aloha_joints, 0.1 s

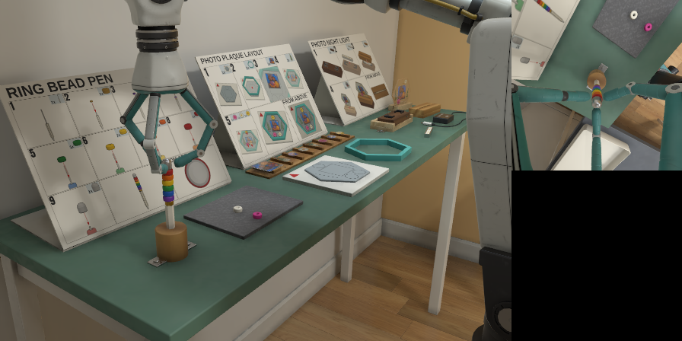R joints 115 -9 -104 67 -65 83 60, 481 234 132, 0 0 -100, -98 -20 0, 24, tips 0 -18 167, 16 9 167, -16 9 167. Torso joints 294. Camera -145 643 410, 68 -65 -34, -70 -72 0
[2.001, -0.152, -1.811, 1.166, -1.137, 1.454, 1.047, 0.14, 0.000, -0.018, 0.167, 0.016, 0.009, 0.167, -0.016, 0.009, 0.167, 0.294]

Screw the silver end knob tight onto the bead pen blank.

[2.001, -0.152, -1.810, 1.166, -1.139, 1.455, 1.034, 0.11, 0.000, -0.013, 0.167, 0.012, 0.007, 0.167, -0.012, 0.007, 0.167, 0.294]
